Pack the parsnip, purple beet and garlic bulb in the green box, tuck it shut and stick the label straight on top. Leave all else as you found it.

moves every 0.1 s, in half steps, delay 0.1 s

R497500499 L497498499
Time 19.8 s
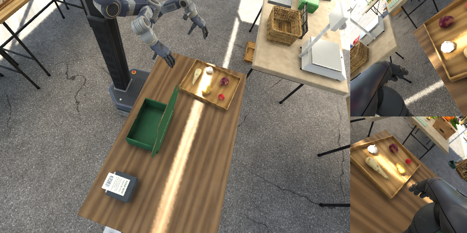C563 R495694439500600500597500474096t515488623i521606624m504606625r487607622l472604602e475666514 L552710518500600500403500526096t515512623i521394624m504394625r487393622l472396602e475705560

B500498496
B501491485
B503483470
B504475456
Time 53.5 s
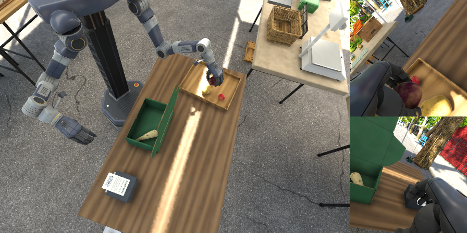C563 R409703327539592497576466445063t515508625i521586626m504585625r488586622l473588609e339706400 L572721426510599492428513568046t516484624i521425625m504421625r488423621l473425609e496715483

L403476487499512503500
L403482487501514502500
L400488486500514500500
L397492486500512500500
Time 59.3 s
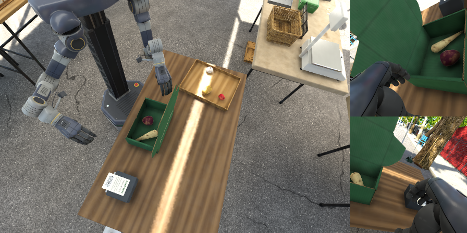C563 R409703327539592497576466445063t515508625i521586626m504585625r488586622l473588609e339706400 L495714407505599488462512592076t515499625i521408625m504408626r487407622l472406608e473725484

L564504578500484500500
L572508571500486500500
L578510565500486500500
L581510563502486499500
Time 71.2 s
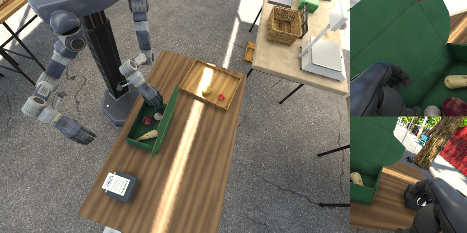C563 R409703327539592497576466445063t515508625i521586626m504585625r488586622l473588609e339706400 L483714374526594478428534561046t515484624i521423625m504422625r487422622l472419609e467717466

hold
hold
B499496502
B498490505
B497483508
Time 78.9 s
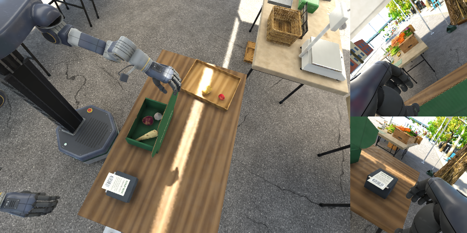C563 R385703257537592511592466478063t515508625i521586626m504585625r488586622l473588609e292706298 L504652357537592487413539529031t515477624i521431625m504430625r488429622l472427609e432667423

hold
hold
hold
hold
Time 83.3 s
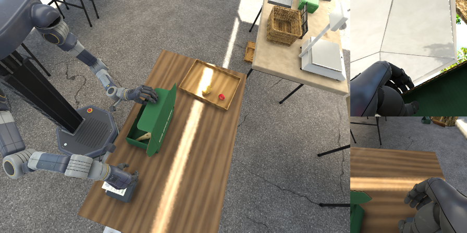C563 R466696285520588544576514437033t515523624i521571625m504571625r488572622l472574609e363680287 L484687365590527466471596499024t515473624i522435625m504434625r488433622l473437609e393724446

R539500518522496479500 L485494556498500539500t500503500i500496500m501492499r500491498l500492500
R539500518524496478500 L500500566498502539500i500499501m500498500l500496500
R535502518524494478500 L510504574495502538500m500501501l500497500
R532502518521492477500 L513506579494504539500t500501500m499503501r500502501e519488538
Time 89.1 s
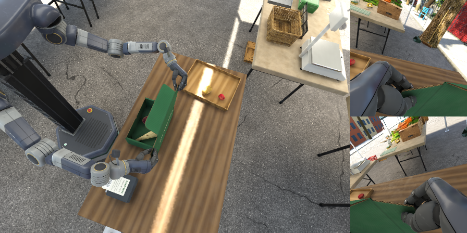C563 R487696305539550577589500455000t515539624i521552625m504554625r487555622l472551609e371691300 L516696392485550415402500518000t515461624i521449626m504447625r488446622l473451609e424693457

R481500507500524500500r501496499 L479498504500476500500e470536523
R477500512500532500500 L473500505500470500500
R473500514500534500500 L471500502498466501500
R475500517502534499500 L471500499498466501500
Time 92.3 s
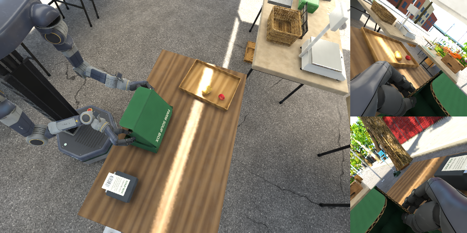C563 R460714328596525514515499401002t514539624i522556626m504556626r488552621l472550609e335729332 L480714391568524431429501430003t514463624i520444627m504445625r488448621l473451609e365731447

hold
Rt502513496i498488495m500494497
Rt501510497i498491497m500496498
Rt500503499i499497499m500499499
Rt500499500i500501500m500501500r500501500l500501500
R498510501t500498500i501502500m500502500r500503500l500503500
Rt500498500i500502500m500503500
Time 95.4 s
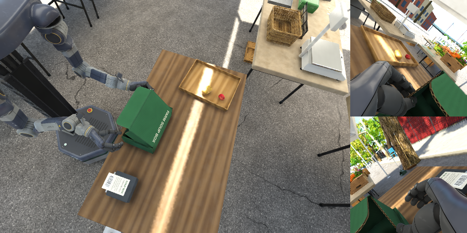C563 R444710323592532522527486405046t515517625i521577626m504577626r488578622l472579609e319731343 L480715390568524430428500430001t516462624i520446626m504447625r488448621l473451609e364731447

R489440490469484503500i500499500 Lt500488496i500515494m500502499
R497432499467482504500
R505430509468482505500
R512434516468482505500
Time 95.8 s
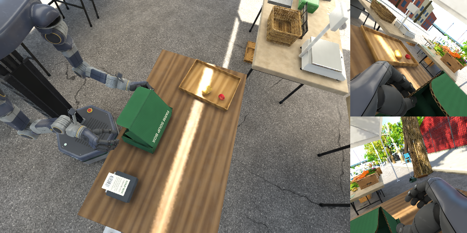C563 R442696322588541525540465415045t515517625i521576626m504577626r488578622l472580609e322731341 L480715390567524430428500430001t516462624i521446626m504447625r488448621l473451609e364731447

R519444531467482504500e548486437
R524454544469482503500e551482438
R532464556470484504500
R537472569470484504500
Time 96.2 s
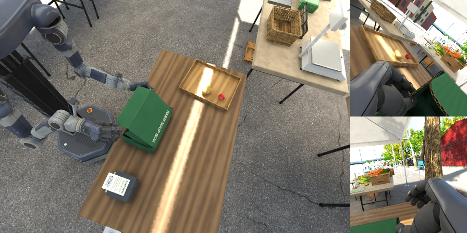C563 R447685329583550525552449432045t515517625i521576626m504577626r488578622l472580609e332728327 L480715390568525430428500430001t516462624i521446626m504447625r488448621l473451609e364731447

R538482580472484503500
R537488587476484503500
R536494593478486502500
R535500598479486501500e560472498
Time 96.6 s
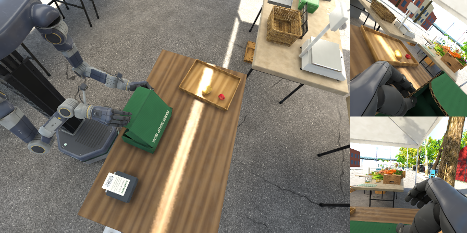C563 R456682347578558524561438450045t515517625i521576626m504577626r488578622l472580609e346723320 L480715390567525430428500430001t516462624i521446626m504447625r488448621l473451609e364731447

R531504601482486502500e560470503
R531506601482486502500t500497500i500503500m500502500r500502500l500502500e559470513
R532508598482486502500e558470518
R531508589485486502500t500497500i500504500m500503500r500503500l500503500
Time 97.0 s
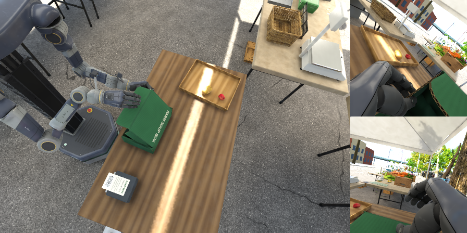C563 R464683369574563523567433467048t515516625i521578626m503578626r488579622l472581609e360717322 L480715390567525430428500430001t516462624i521446626m504447625r488448621l473451609e364731447

R525512571489490502500t500494500i500506500m501506500r500506500l500506500
R519516550491494501500
R514518527496496500500
R508518509
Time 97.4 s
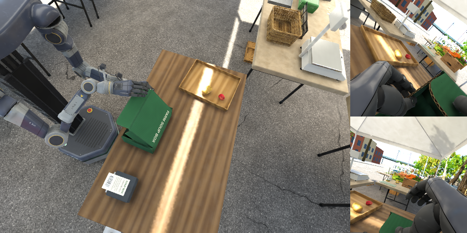C563 R470686383572566522569432477058t515511625i521584626m504584626r488584622l472587609e369712326 L480715390567525430428500430001t516462624i521446626m504447625r488448621l473451609e364731447

R504516500
R502510499
R500504500499500498500
hold
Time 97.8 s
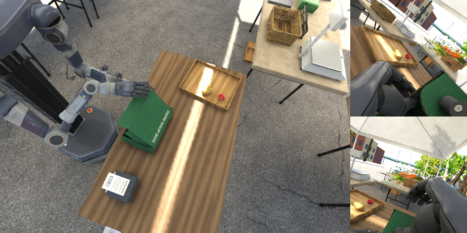C563 R471689384572566523570432477060t515510625i521584626m504584626r488585622l472587609e369712327 L480715390567525430428500430001t516462624i521446626m504447625r488448621l473451609e364731447

Rt501498500
hold
Lt499491498i499512496m500501500
Lt500497499i500504499
Lt500501500i500499500m500499500r500499500l500499500
Lt500502500i500497500m500498500r500497500l500497500
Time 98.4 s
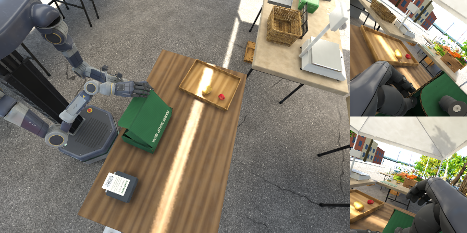C563 R471689384572566523569432477060t515509625i521584626m504584626r488585622l472587609e368712327 L480715391567525430428500431002t515463625i521446627m504446625r488448621l473451609e364731447

Lt500503499i500495500m500496499r500496500l500496500
Lt500502500i500498500m500497500
Lt500501500
Rt499499500 Lt500499500i500498499m500499500r500497500l500493500
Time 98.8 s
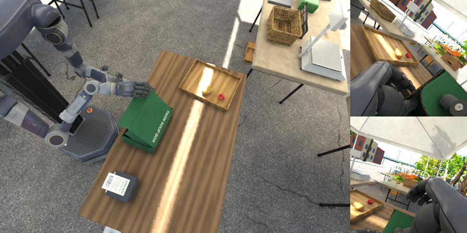C563 R471689384572566523569432477061t516509625i521584626m504584626r488585622l472587609e368712327 L480716390567526430428500431009t515466624i521442627m504443625r488444621l473447609e364731447

Rt499499499 Lt500502500i500495499m500496500r500494501l500493500
Lt500503500m500494500r500493501l500490500
Ll500492500
Ll500495500
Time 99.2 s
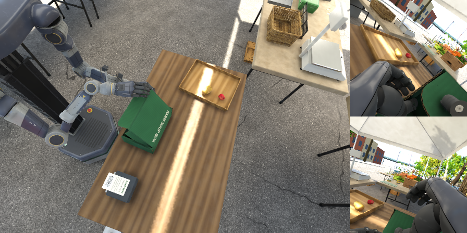C563 R471689384572566523569432477061t515509624i521584626m504584626r488585622l472587609e368712327 L480716390567526430428500431015t515468624i521438626m504438625r488438622l473438609e364731447

Rt499500500 Lt500504500i500497499m500497500r500496500l500495500
Lt500505500i500496499m500496500r500495500l500495500
Li500496500
Rt499500501 L497498502
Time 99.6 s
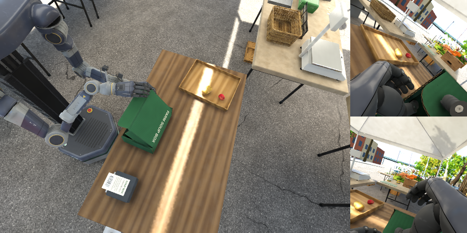C563 R471689384572566523569432477061t515509624i521584626m504584626r488585622l472587609e368712327 L480716390567526430428500431023t515472624i521434625m504434625r488433622l472431609e364731447

L497498502501500502500t500504500i500496500m500496500r500497500l500497500
L495498503501502509500t500503500
L490496506500504519500t500504500i500496500m500496500r500496500l500496500
L482494513500506519500t500503500m500497500r500497500l500497500
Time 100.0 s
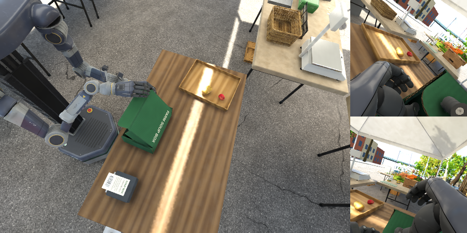C563 R471689384572566523569432477060t515509625i521584626m504584626r488585622l472587609e368712327 L479716391565529429427497432031t515476624i521430625m504430625r488430622l472428609e365731447

L477496519502506515500t500505500i500496500m500496500r500496500l500496500
L475496525505508511500r500497500l500496500
L477496528505512509500t500504500i500496500m500496500r500496500l500496500
L488498531509518504500t500503500i500497500m500497500r500497500l500497500
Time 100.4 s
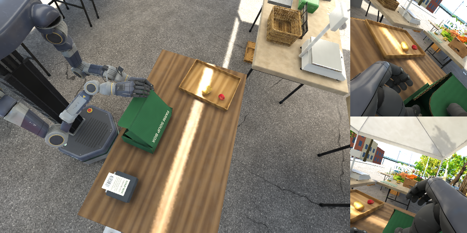C563 R471689384572566523569432477060t515509625i521584626m504584626r488585622l472587609e368712327 L474716396557537427424490436039t515480624i521426625m504426625r488426622l472423609e363731447

L500496531512524497500t500504500i500496500m500496500r500496500l500496500
L508496532515528493500t500504500i500496500m500497500r500496500
L513498532515530491500t500504500m500497500l500497500
L517498527515530491500
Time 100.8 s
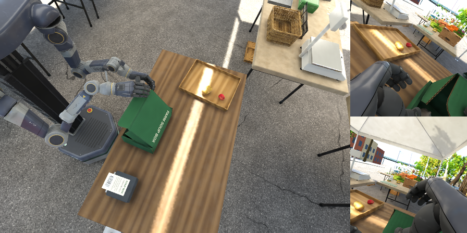C563 R471689384572566523569432477060t515509625i521584626m504584626r488585622l472587609e368712327 L475716402544544421413497450048t515485624i521421625m504422625r488421622l472419609e362731446

L519498519516530488500i500498500m500498500r500498500l500498500
L524500509517528485500
Rt499500499 L529500501517528485500t500502500m500498500r500498500l500498500e545490538
L534500493518528484500
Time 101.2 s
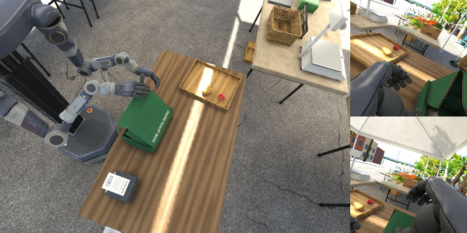C563 R471689384572566523569432477060t515509625i521584626m504584626r488585622l472587609e368712327 L480716406530550419405511471052t515487624i521419625m504420625r488419622l472417609e368731450

L537504491517526482500i500498500r500499500
L538504486517526482500
Rt499500500 L538502486520524483500t500501500m500499500r500499500l500499500
L537500484520524483500
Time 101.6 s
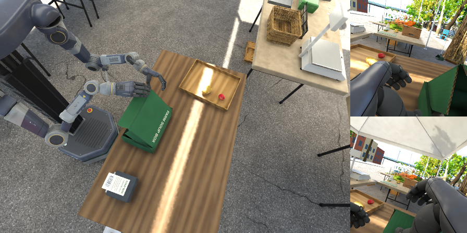C563 R471689384572566523569432477060t515510624i521584626m504584626r488585622l472587609e368712327 L488717404520557421403525494055t515488624i522418625m504418625r488418622l472416609e380727459

L537502484520524483500t500502500i499499500m500498500r500498500
L536502485522524482500l501499500
L534502484523524484500i500499500r500499500
Rt499499501 L535506481522524486500
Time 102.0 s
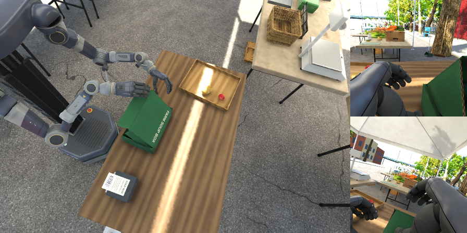C563 R471689384572566523569432477060t515510624i521584626m504584626r488585622l472587609e368712327 L496719401514567427409537517058t515490624i521417625m504417625r488416622l472414609e393720464

L535510474523524488500
L533514470523526488500
L531518467524526490500
L530520465526526493500
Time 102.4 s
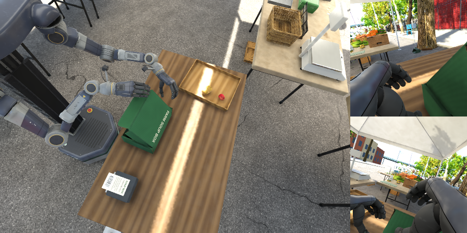C563 R471689384572566523569432477060t515510625i521584626m504584626r488585622l472587609e368712327 L504722395507578438418540541058t515490624i521417625m504416625r488416622l473414609e407711464

L526520463526526496500
L517522459524526497500
L506522461523526500500
L495520465521522499500
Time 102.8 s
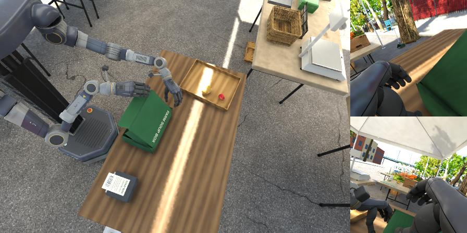C563 R471689384572566523569432477060t515510625i521584626m504584626r488585622l472587609e368712327 L509728387498588453430532564058t515490624i521417625m504416625r488416622l473414609e420700457

L484520470517518497500
L480518479510512496500
L483512487506506499500
Rt500498499 L485508495
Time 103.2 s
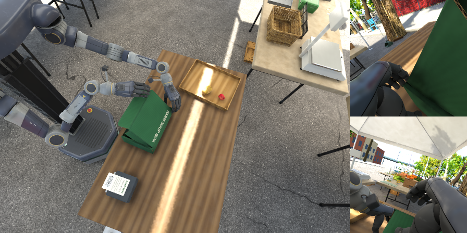C563 R471689384572566523569432477060t515510625i521584626m504584626r488585622l472587609e368712327 L506732382494593463439526575058t515490624i521417625m504416625r488416622l473414609e424696451

L489502497
L493500500
Li500502500
Li500503500
hold
R497500499t500497501i500502500m500501500r500502500l500501500
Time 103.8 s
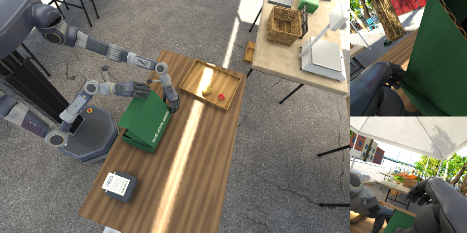C563 R471689384572566523569432477061t515509624i521584626m504584626r488585622l472587609e368712327 L505733382494593464439525575059t515490624i521415625m504416625r488416622l473414609e423697452

R497508499500502500500 Li501504500
R497518499500506500500t500496501m500502500r500502500l500501500
R498528501500508500500t500496500l500501500
R498536501500510500500 Li500504501
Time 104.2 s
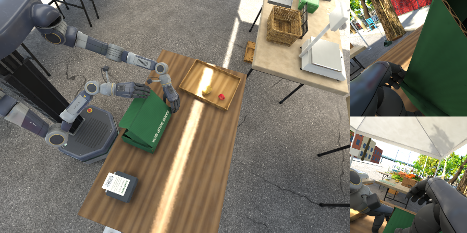C563 R471692384572566521569432475063t515508625i521586626m504586626r488587622l472588609e368713328 L505733382494593464439525575059t515490624i521415625m504416625r488416622l473414609e423697452

R503540498t500497499e490510506
R507542496t500501500i500497500m500496500r500496500l501496500e490508499 Le504494502
R510540494t499504500e490508499 Li501505500
R510540494t499504500i500499500m500499500r500496500l500496500e489508502
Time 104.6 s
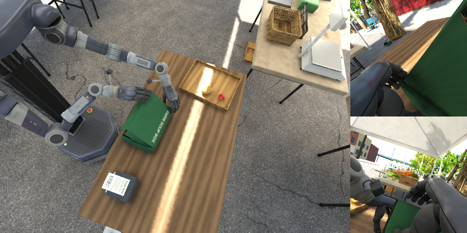C563 R472701383573566518568432473062t516507625i521585626m504585626r488585622l473586609e365716329 L505733382494593464439525575059t515490624i521415626m504416625r488416622l473414609e423696452

R509538495t499508500i500497500m500498500e489508502
R504538495t499513499i500493499m500496499r500498500e488508503
R498540497t499514498i500492499l500496500e484510505 Li500505499
R493542500500502500500t500514498i500492499m500494499l500495500e482512504
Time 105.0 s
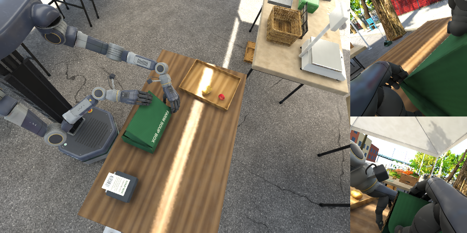C563 R474708383573566518568432473054t516513624i521581625m504582625r488583622l472584609e363717330 L505733382494593464438525575059t515490624i521416626m504416625r488416622l473414609e423696453

R491544501t500512499i499492500m500493500r500497500l500494500e482514504
R490544499t499507500i499495500r500499500l500500499e482514504 Li501506500
R493536500t499504500i500498500m499497500r500499500l500500499
R496528498t499502500i500501500r500499500l500499500 Li501507500
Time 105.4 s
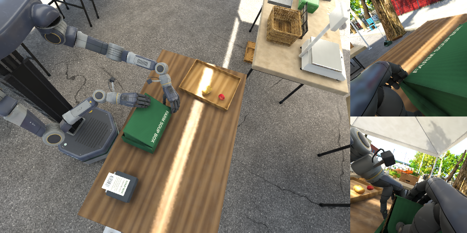C563 R471717384573566518568431473045t516517624i521576625m505578625r488581622l473579609e358721331 L505733382494593464438525575059t515490624i521415625m504416625r488416622l473414609e424696452

R500518496t500502499i500502500m499499500
Rt500502500i500503501l500498501
Rt500502500i500501501m500500501l500499500 Li501507500
hold
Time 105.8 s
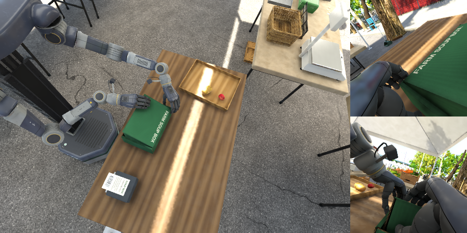C563 R471719384573566518568431473050t516514624i521578626m504579625r488581622l473578609e357721332 L505733382494593464438525575059t515490624i521416625m504416625r488416622l473414609e424696452

Rt499503500l500501500
R500500496t500502500m500499500r499500500 Li500507500
R496500498503500505500t500501500i500501500r499500500l500500501
R492498498506500510500t500499500i500502500m500501500r500501500l500501500 Li500507500
R488496500508502516500t500498500i500504500m500502500r500502500l500502500
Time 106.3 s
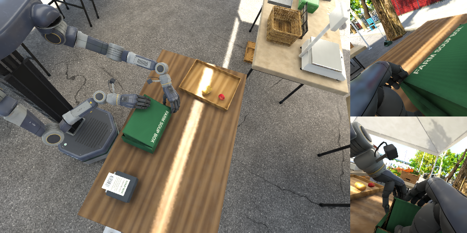C563 R471719384572567518569433473052t517512625i521578626m504580626r487582622l473579609e357721331 L505733382494593464438525575059t515490624i521416625m504416625r488416622l473414609e424696452

R485496502507502519500t499500500i500502500m500500499r501500500l500501500
R483496503506500517500t500499500i500503500m500501499r500501500l500501500
R485498502506500513500t500495500i500507500m500505500r500505500l500510499
R489500502505500509500t499496500m500506500r500506500 L497498499i500497500
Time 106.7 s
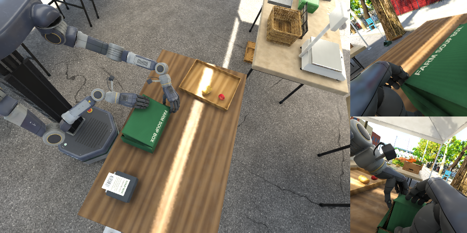C563 R468719385563574521577443469057t516510625i521581626m504583625r488585622l473582609e359720331 L505733382494593464439525575056t515490624i521422625m504416625r488416622l473414609e423696453

R490504504503500505500l500506499 Li500495500
R492510502502500503500m499502500r499501500 Li500494500
R492518502l500499501
R491528501r499498500
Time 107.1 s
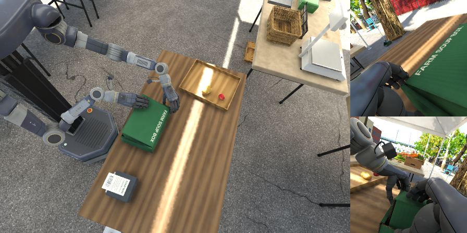C563 R466720386560577523579448468068t515506625i521588626m504590625r488593622l473590608e359720331 L505733382494593464439525575058t515490624i521418625m504416625r488416622l473414609e423696453

R491532501m500499500r500497500
R491532501m500498500
R494528501m500497500r500496500
R496526500
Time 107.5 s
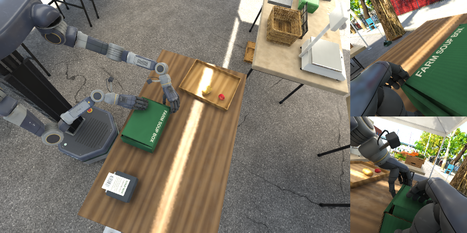C563 R465726386560577523579448468068t515506625i521588626m504590625r488593621l473590609e355722332 L505733382494593464439525575058t515490624i521417625m504416625r488416622l473414609e423696453

R496520500m500497500r499495500
R496514500r499495500
Rm500497500r499494500
R497496499
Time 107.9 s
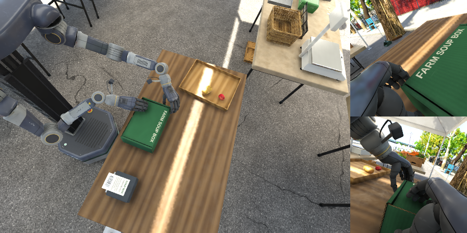C563 R464730386560576523579448468067t515506625i521588626m504589625r487592621l473590609e353723333 L505733382494593464439525575058t515490624i521417625m504416625r488416622l473414609e423696453

R498480497r500493500e514490492
R498460492
R501444478498502501500m500501500r500499500 L497496499
R501438460497502499500r500502500 L499492498
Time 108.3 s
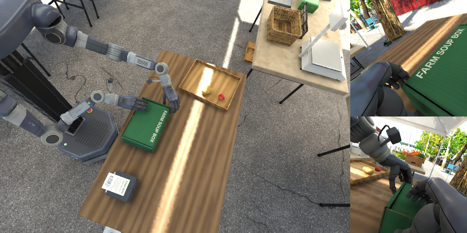C563 R464726386560577523579448468066t515506625i521588626m504586625r487586621l473590609e355722331 L505733382494593464439525575058t515490624i521417625m504416625r488416622l473414609e423696453

R501442448492504502500i500502500m500499500r500501500l500498500 L502484499
R500458446485506514500t500505500i500500499m500498500 L506476499
R498470452480508521500t500501500r500498500l499498500 L504468500
R496474455478508525500t500503500i500497500m500498500l499499500 L500462500
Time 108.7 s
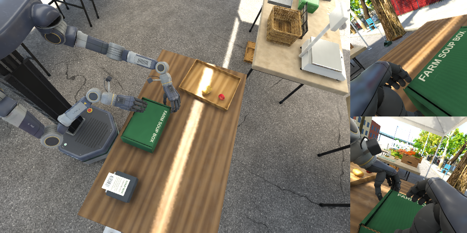C563 R464715375556581516581450469065t515507625i521589626m504586625r487587621l473588609e359719328 L506730382494593464439525575058t515490624i521417625m504416625r488416622l473414609e424695452

R492480453476508526500t500503500i500494500m500496500r500496500l500497500 L494456501t500499500i500501500m500501500r500501500l500501500
R485488446474512523500t500502500i500498500m500499500l500497500e534470484 L487450501
R478496441473514521500t500506500i500496500m500498500r500495500l500496500 L479452501499504498500t500498500m501500500r500504500l500504500
R475498436472514520500t500504500i500496500m500497500l500497500 L475458497495510496500t501493500i500503500m500501500r500503500
